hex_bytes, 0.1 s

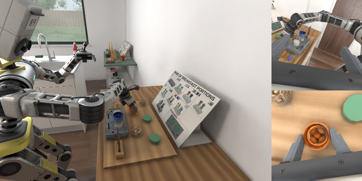R -7 490 726, 38 90 23, 51 0 -86, 55. L -344 232 941, 44 7 -90, -89 -8 -44, 110. Base. Camera 544, 1 44 90, 100 -2 0

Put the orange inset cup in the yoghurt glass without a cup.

83B80178A8008008009E8800800800800800800000800800800
